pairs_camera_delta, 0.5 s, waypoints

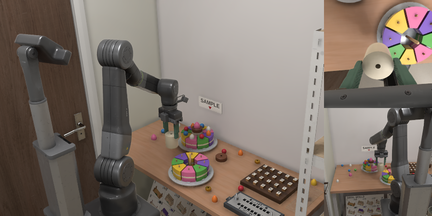R 43 116 1715, 6 91 41, 66 27 -70, 57. Base. Camera 999, -7 -91 -41

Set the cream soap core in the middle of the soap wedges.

position x=+79 y=+18 z=-64 rotation rx=-0.3 ry=+0.1 rz=-0.2 grip=-10
